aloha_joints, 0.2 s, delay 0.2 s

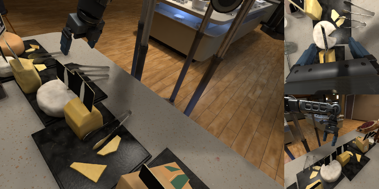R joints 109 97 -97 107 73 -96 -51, 509 -529 1148, -25 -36 -90, -76 65 -5, 94. Torso joints 476. Camera 1032 -374 1435, -73 14 -67, 3 98 17
[1.902, 1.686, -1.685, 1.863, 1.270, -1.670, -0.897, 1.00, 0.476]

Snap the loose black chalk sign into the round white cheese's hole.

[1.998, 1.722, -1.628, 2.026, 1.324, -1.719, -0.842, 1.00, 0.476]
